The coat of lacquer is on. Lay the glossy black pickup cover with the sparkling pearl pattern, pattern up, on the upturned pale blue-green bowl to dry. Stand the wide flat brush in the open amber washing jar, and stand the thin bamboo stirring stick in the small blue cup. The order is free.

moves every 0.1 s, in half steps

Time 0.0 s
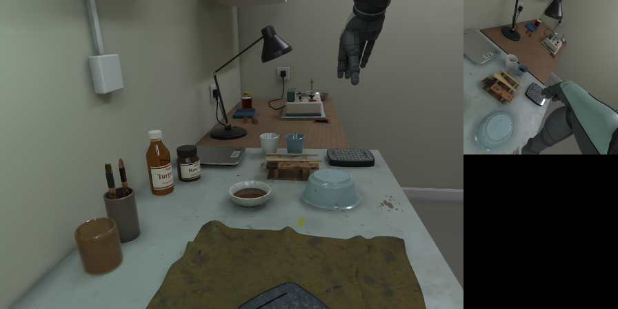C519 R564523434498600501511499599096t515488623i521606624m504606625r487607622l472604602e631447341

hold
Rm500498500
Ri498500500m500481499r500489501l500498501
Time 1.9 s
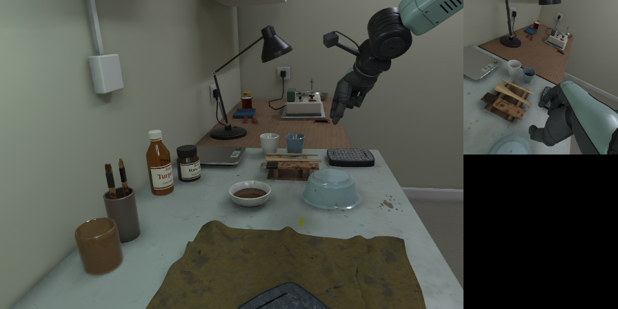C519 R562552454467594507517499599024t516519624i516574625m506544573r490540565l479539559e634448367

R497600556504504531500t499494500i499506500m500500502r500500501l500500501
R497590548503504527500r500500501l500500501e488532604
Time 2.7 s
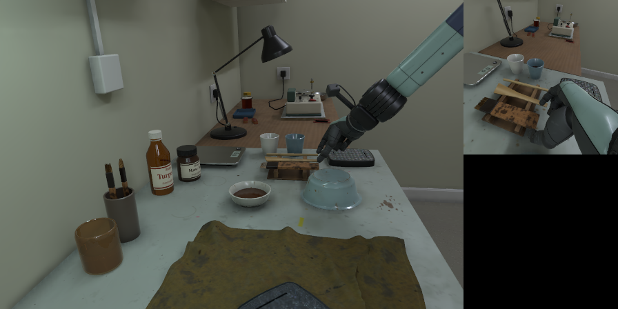C519 R558579465447584511520500598033t515514624i515579625m506544574r490540566l479539560e640465407

R496506501e507512516
hold
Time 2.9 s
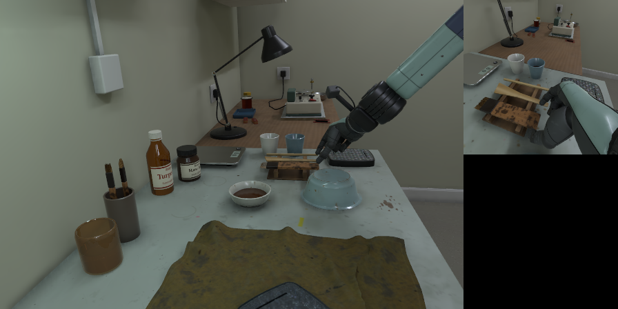C519 R557579465447584511520500598033t515514624i515579625m506544574r490540566l479539560e641467409

hold
R494516501e507522526
R487532502e515544550
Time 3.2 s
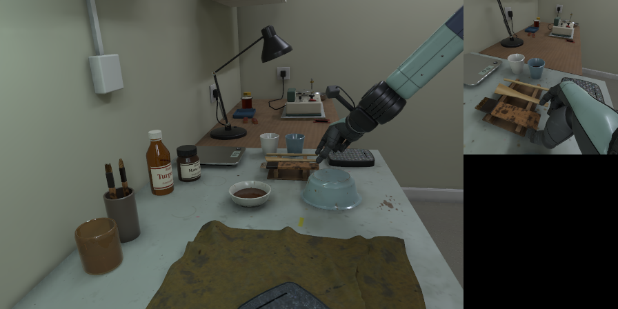C519 R557579465446584511520500598033t515514624i515579625m506544574r490540566l479539560e641468410

R481544502e520564567
R481542502e520566563
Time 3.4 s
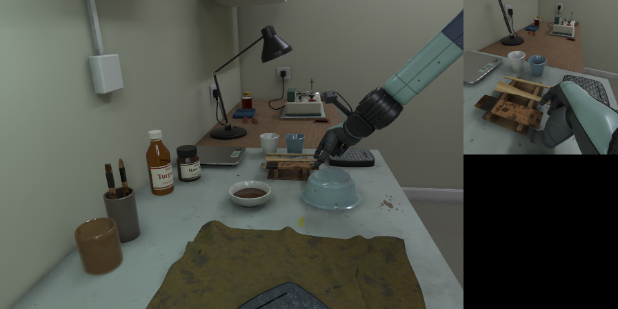C519 R555584465446584511520500598033t515514624i515579625m506544574r490540566l479539560e643473415

R487528504e516548544
Re508526522
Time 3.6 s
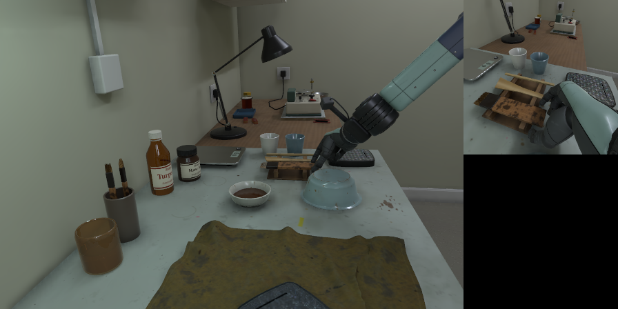C519 R554587466446584511520500598033t515514624i515579625m506544574r490540566l479539560e644478420

hold
hold
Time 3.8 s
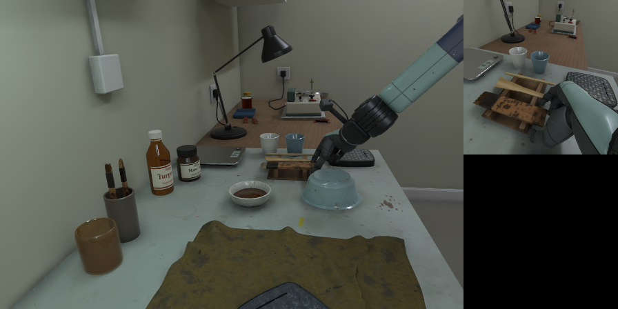C519 R554587466446584511520500598033t515514624i515579625m506544574r490540566l479539560e645479421

R500500500t501507500i500495500
Rt501513500i500489500
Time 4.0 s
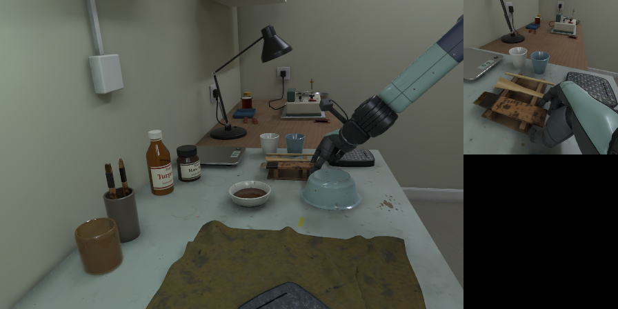C519 R554587466446584511520500598029t515517624i515577625m506544574r490540566l479539560e645479421

Ri500488500
Rt500507500
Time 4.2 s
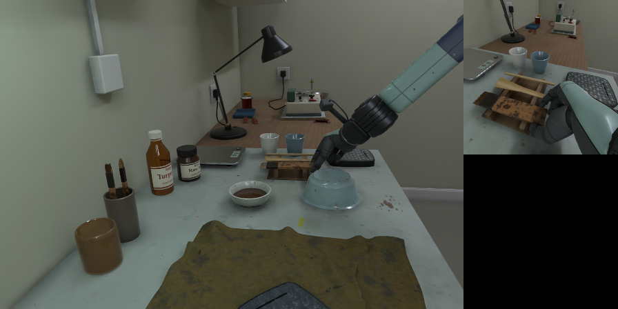C519 R554587466446584511520500598019t516523624i515571625m506544574r490540566l479539560e645479421

Rt500503499i501496499m500500499
Rt501511497i502488497m500500497r500500497l500500497
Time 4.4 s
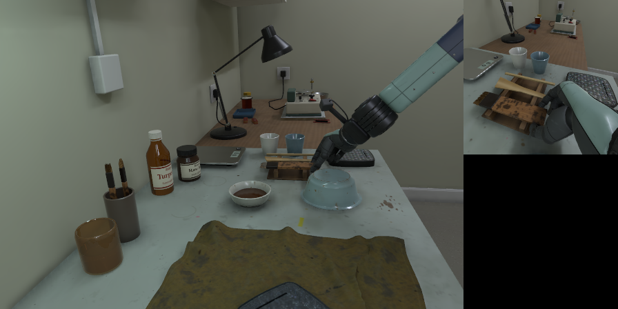C519 R554587466446584511520500598019t515523624i515571625m506544574r490540566l479539559e645479421

Rt501519494i502481494l501500497
Rt501519495i502482495m500500497r500500497
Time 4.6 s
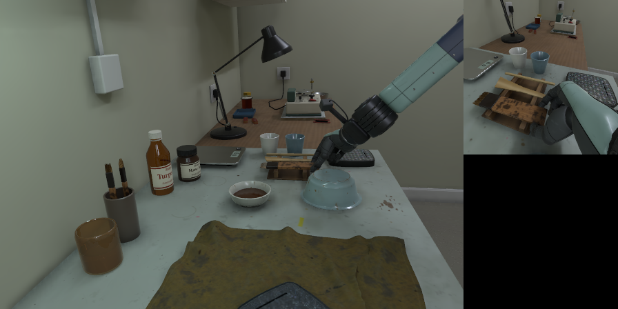C519 R554587466446584511520500598017t515524624i515570625m506544572r490540563l479539557e645479421

Rt501520495i502480495m500500497r500500497l501501498
Rm500500497l501501498
Rm500500497r500500497l500500498
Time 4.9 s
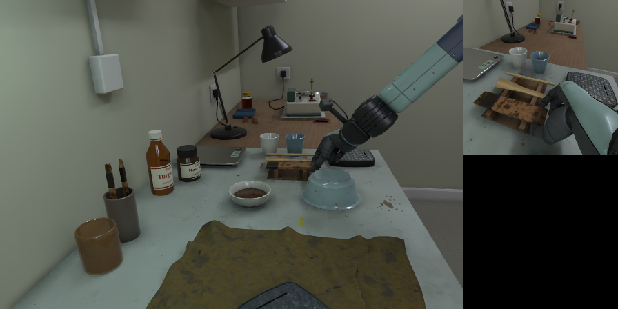C519 R554587466446584511520500598017t515524624i515570625m506544569r490540561l479540555e645479421

Rm500500497r500500497l500500498
hold
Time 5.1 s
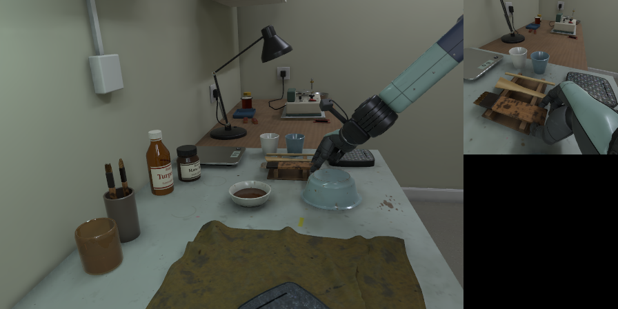C519 R554587466446584511520500598017t515524624i515570625m506544568r490540560l479540555e645479421

Rm500500497r500501497l500501498
R500498500
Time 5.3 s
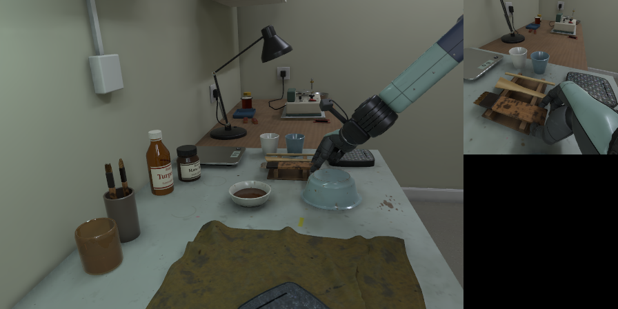C519 R554587466446584511520500598017t515524624i515570625m506544566r490540558l478540553e645479421

R500480498502498498500e512494492
R497456495505494497500m500501498r500501499l500501498e520484481
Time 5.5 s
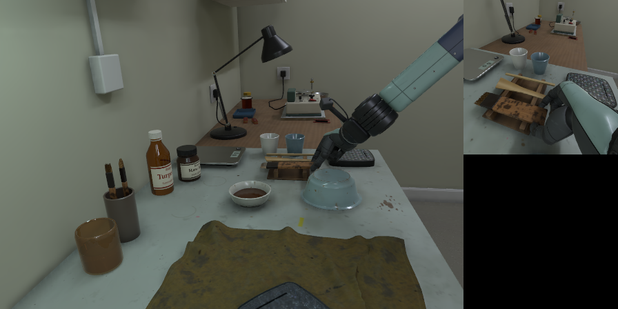C519 R554585466447584511520499598017t515524624i514570625m506544565r490541557l478541552e645478420

R485426485510486492500e512460458
R471406472516478489500e496438436
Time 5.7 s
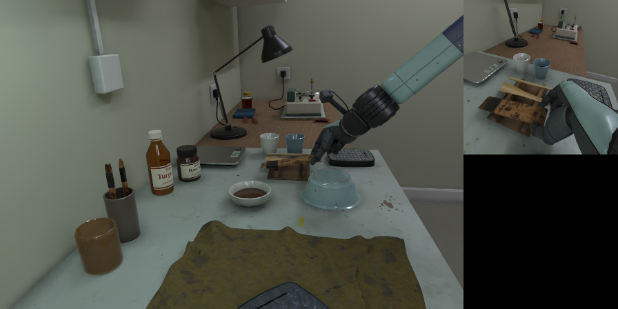C519 R552579464448585512516496599018t515524624i514570625m506545563r490541557l478542551e647476418

R454406454521470486500r499501499
R444418444526466483500
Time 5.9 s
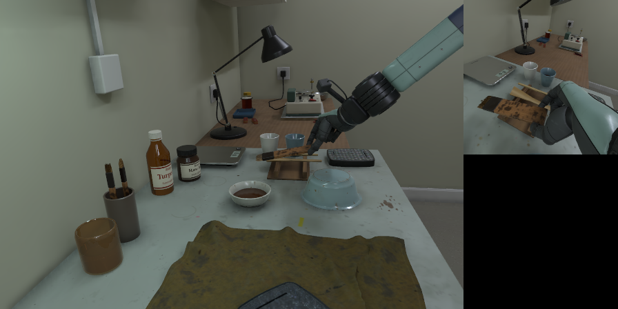C519 R550572462450586513509491599018t515524624i514570625m506545563r490542556l478542551e645470411

R435432436526462483500
R433438434526462483500
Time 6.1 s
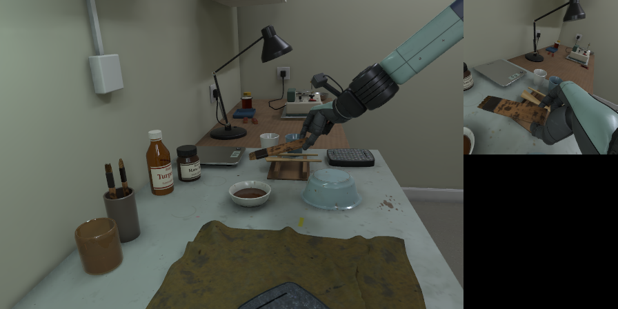C519 R543565455454588515494481598018t515524624i514570625m506545563r490542556l478542551e642465406

R432440432526462483500
R429442433526464483500
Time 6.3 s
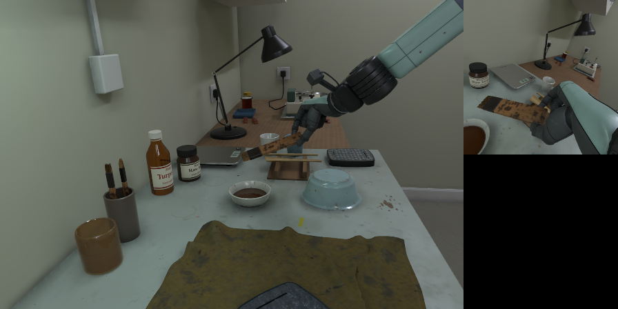C519 R539561451457589516485476596018t515524624i514570625m506545563r490542556l478542551e639462402

R426446432528464483500
R423450434526464483500e456472453
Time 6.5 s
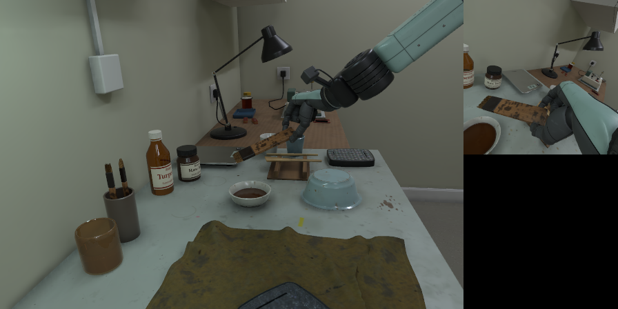C519 R531555444460590519471468590018t515524624i514570625m506545563r490542556l478542551e636459398

R421452434526462483500e454476454
R419456435526462483500
